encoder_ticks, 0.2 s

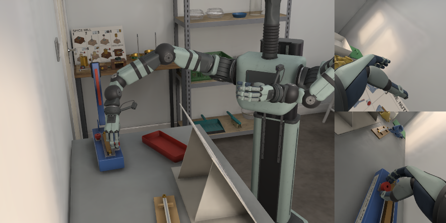R joints 121 28 -26 59 -51 -28 -29, 598 -417 83, 0 1 -100, 86 51 0, 32, tips 12 17 105, 20 62 106, 5 61 105, -8 34 55. L joints 143 34 20 137 -60 50 0, 486 48 356, 37 -91 17, -91 -39 -10, 81, tips 13 10 103, 18 -89 104, 3 -89 105, -11 -90 102. Torso joints 666. Base. Camera 1606 509 755, -77 -52 -37, -54 84 -4
3422,2363,1748,2724,1472,1733,1717,32,12,17,105,20,62,106,5,61,105,-8,34,55,3672,2432,2273,3611,1366,2620,2045,81,13,10,103,18,-89,104,3,-89,105,-11,-90,102,666,0,0,2048

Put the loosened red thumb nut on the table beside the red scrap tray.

3504,2256,1701,2929,1647,1904,1856,31,12,17,104,20,62,106,5,61,105,-8,34,55,3672,2431,2272,3610,1368,2620,2047,81,13,10,103,18,-89,104,3,-89,105,-11,-90,102,666,0,0,2048
